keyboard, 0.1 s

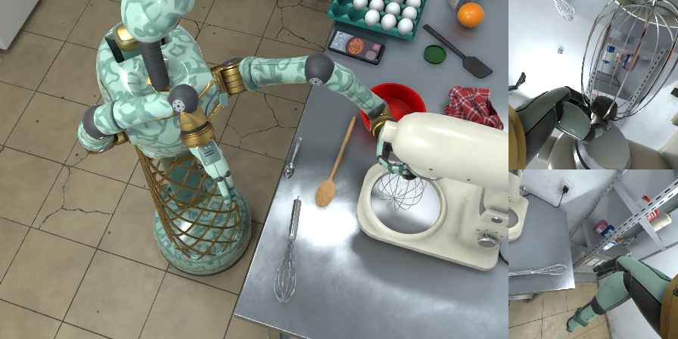R -105 1039 491, 0 100 0, 45 0 -89, 81, tips 13 -10 103, 18 89 104, 3 90 105. L 315 1145 574, 63 -43 -64, 71 -1 71, 21, tips 20 -23 103, 18 -59 106, 3 -53 104. Camera 2273, -3 90 44, 100 3 0

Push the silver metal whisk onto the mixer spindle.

L> f1 x15 thumb 0 16 13 index 1 -13 7 middle 0 -8 5
